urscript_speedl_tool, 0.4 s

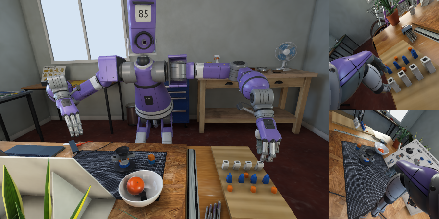R -408 308 711, -1 100 0, 63 1 -77, 96, tips 15 -12 123, 21 106 124, 4 106 125, -13 107 122. L 349 384 567, 0 100 0, 10 0 100, 34, tips 15 -21 124, 24 -70 126, 6 -71 125, -10 -40 66. Base. Camera 479, -1 32 95, 100 4 0

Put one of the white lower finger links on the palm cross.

speedl(in_tool([0.000, 0.000, 0.000, 0.00, 0.00, 0.00]), a=5) # right
rq_move(0) # right
set_thumb([0.000, 0.000, 0.000]) # right
set_index([0.000, 0.000, 0.000]) # right
set_middle([0.000, 0.000, 0.000]) # right
set_ring([0.000, 0.000, 0.000]) # right
speedl(in_tool([0.003, 0.001, 0.008, -0.01, -0.02, 0.00]), a=5) # left
rq_move(172) # left
set_thumb([0.000, -0.004, 0.000]) # left
set_index([0.000, 0.000, 0.000]) # left
set_middle([0.000, 0.001, 0.000]) # left
set_ring([-0.003, -0.001, 0.000]) # left
set_base([0.000, 0.000, 0.000])
